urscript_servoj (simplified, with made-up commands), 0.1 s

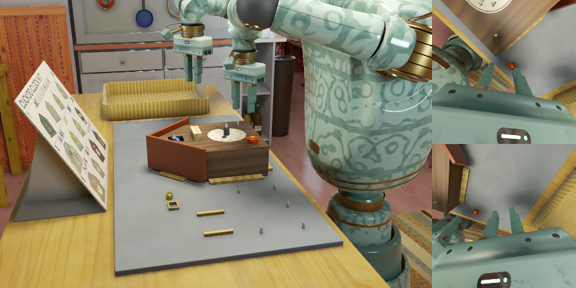R joints 112 57 -93 118 -119 115 -14, 430 -249 174, 0 -1 -100, 60 -80 1, 23. L joints 117 -11 -102 99 131 -87 -13, 314 -122 119, 0 0 -100, 58 -81 0, 41. Torso joints 296. Base. Camera 641 1027 475, -20 -91 -36, -98 21 -1
right: servoj([1.9476, 0.9882, -1.6174, 2.0598, -2.0714, 2.0111, -0.2435])
right: rq_move(201)
left: servoj([2.0418, -0.1979, -1.7751, 1.7235, 2.2930, -1.5130, -0.2339])
left: rq_move(159)
set_torso([0.296])
set_base([0.000, 0.000, 0.0000])

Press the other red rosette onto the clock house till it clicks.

right: servoj([1.9468, 0.9871, -1.6171, 2.0587, -2.0710, 2.0104, -0.2429])
left: servoj([2.0152, -0.3200, -1.8147, 1.5986, 2.2708, -1.4643, -0.1295])
left: rq_move(152)
set_base([0.000, 0.000, -0.0004])
